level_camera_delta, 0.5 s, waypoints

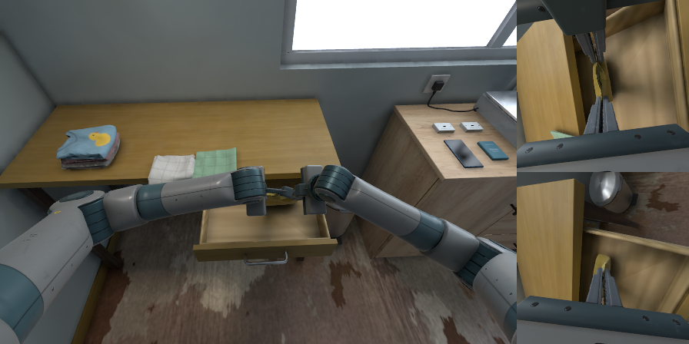R 120 664 478, -19 85 49, 4 51 -86, 5. L 14 661 473, 15 85 50, 4 50 -86, 4. Base. Head -3 49. Camera 1489, 0 75 66, 100 0 0

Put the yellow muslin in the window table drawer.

R500530475501500501499 L500530475501500500497 B500500500
